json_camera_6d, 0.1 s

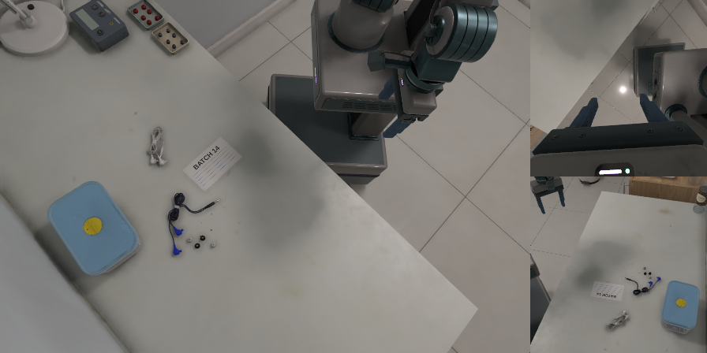R 244 -125 695, -12 33 94, 0 -94 33, 76. Camera 799, 9 -33 -94
{"arm": {"position": [0.244, -0.125, 0.695], "rotation": [-0.993, -0.043, -0.112, 0.004, -0.944, 0.329], "gripper": 0.076}}

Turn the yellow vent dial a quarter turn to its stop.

{"arm": {"position": [0.198, -0.110, 0.688], "rotation": [-0.983, -0.056, -0.173, -0.004, -0.944, 0.329], "gripper": 0.060}}
